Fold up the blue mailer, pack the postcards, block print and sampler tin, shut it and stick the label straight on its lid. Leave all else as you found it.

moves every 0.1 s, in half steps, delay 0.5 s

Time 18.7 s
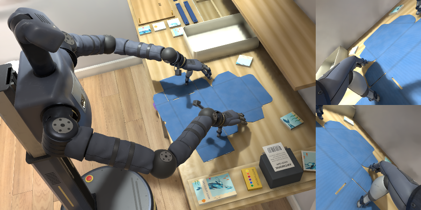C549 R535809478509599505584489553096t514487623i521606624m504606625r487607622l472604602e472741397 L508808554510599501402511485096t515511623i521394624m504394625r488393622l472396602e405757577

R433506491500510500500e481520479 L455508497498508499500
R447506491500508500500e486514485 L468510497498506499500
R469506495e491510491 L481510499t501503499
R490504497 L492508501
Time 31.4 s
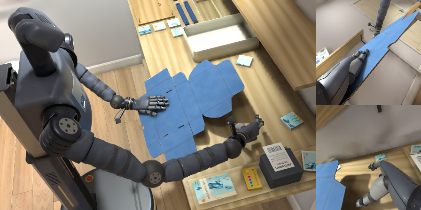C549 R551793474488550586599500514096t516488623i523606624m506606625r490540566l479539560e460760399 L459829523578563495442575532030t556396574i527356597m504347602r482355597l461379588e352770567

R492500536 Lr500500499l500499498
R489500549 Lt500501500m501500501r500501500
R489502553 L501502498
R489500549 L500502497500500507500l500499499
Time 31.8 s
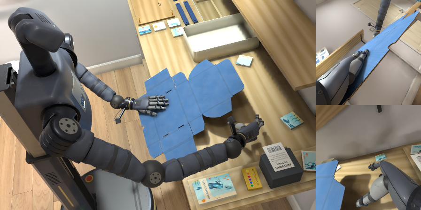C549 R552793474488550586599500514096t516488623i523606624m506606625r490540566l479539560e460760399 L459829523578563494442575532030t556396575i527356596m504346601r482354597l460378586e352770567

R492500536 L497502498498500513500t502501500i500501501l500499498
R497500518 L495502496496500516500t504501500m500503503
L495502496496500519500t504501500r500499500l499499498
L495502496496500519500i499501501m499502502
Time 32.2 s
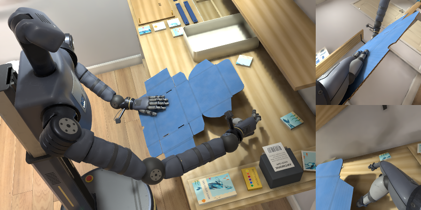C549 R550793482488550586599500514096t516488623i523606624m506606625r490540566l479539560e460760402 L459829523578563494442575532030t555396574i527356596m505346601r482355597l460378587e352770567

R500500500 L494502495496500519500t499500500i499501502m499501500r500501501l499499497
L495504496498500520500m499500500l499499497
L495504496496500522500t498499500m500501501r500501500l499499497
Rt499500500 L495502496496500522500i500501501m500502502r500501502l499500497
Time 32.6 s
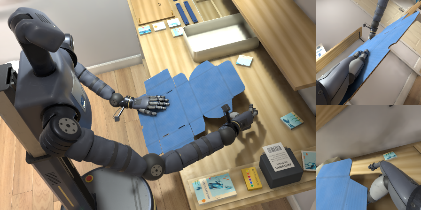C549 R548793488488550586599500514096t515488623i523606624m506606625r490540566l479539560e460760406 L457829523572569493436570531031t557397574i527356596m505346602r482355597l461378586e350769567

L496500495496502522500i500500501r500501502l500499496
L497500493496502522500m500503503r500502503l500500497e453542377
Rt501499499 L491504499498502523500r501502502e459546352
Rt502499499 L486506502498500523500i500502503l500498499e473534373
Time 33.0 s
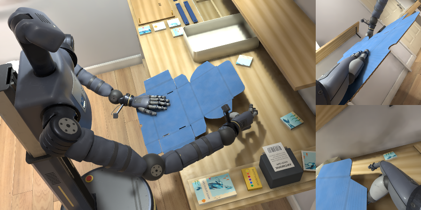C549 R548793488488550586599500514096t515488623i523606624m506606625r490540566l479539560e460761406 L455829522563577491428563529032t557397574i526355596m504345600r482354596l460377586e346769566

L486510502498500523500r501503504l500501503e492524408
Rt502500500 L488512503500500524500m501503504r501505506e503518438
Rt502502501 L489514505502500524500i500503503m501504505l500501502e507514453
Rt503504501 L490516503503500520500e510512463
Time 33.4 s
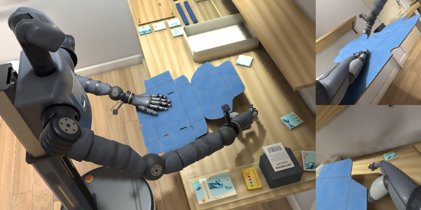C549 R548793488488550586599500514096t513489623i523606624m506606625r490540566l479539560e460761406 L454827521553584488420554527031t556396574i526355596m504345599r482353595l460376582e338773552

L490518503503500517500i500503503m500505507r500507508l500501502e508510471
L492518504502500514500i500505506m500506507r500508509e507506480
L493518503i500506506m500507509l501503504e507504487
Li500506506m500508510r500509510e506504492
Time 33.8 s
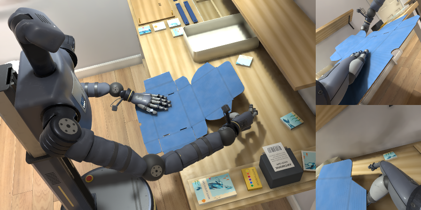C549 R548793488488550586599500514096t514488622i523606624m506606625r490540566l479539560e460761406 L452827521543590488415544527033t556396574i527354594m504343597r483351593l460376583e334778533

Lt500500501i500506506m500508510
Lm500509510r500509510
R500500503t502500501 Li500506506m500510510
R491496506 Lt501501501i499506507m500510510r500509509l500501501
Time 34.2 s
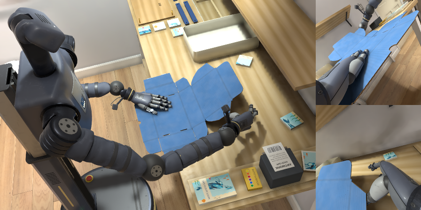C549 R548793488488550586599500514096t516493623i523606624m506606625r490540566l479539560e460761406 L452827521539592489413540528032t556396574i527354593m504343597r483352594l460376584e335779529

R475490511t502500500e494506471 Lt500501501i499506507r500509509
R454486516500498500500t501499499e487512456 L490522503501500513500i499506507m500509510r500509509
R436482523503498500500 Lt499500500i499507507m500509510
R425492525503498502500 L490522503i499507508m500510510
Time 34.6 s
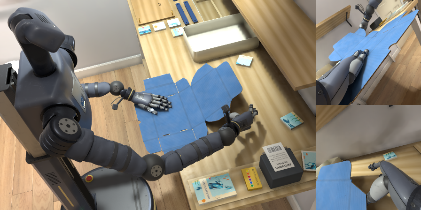C549 R548793488488550586599500514096t516493623i523606624m506606625r490540566l479539560e460761406 L452827521539591489413541528031t556396574i527355594m504345600r483354596l460377586e335779529

R420504522503498502500t501499500 Lt499499500m500510510
R420518519502498501500 Lm500510510
R420528516498496499500 Li499506507l500499499
R429530513496496499500
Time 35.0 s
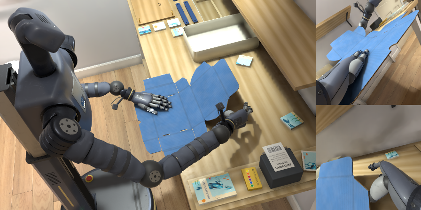C549 R541791490487549586599500515096t516494624i523606624m506606625r490540566l479539560e459762401 L452826521539591489413541528031t556397575i527356596m504346601r483355597l460378586e335779530

R446530510496498499500 Lt501500500
R454520506493496500500t501497499
R454508502491494499500t500496499 Lt499500500i499507507m500510511
R451504497485494497500t500496499 Lt497499500
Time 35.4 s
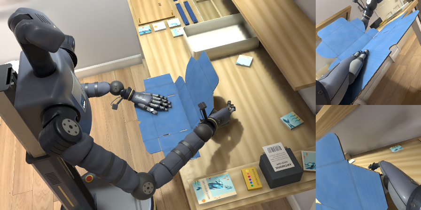C549 R523792495486548587599500516095t516495624i523606624m506606625r490540566l479539560e451768393 L452826521539591489413541528030t555396575i527356596m504346601r483355597l460378586e335780530

R442510495478496496500 Lm500511511
R447518494478498496500t499496499 Lt499499500
R461522496481498496500 Lt502501500
R486512499491500499500 Li499506507m500510510
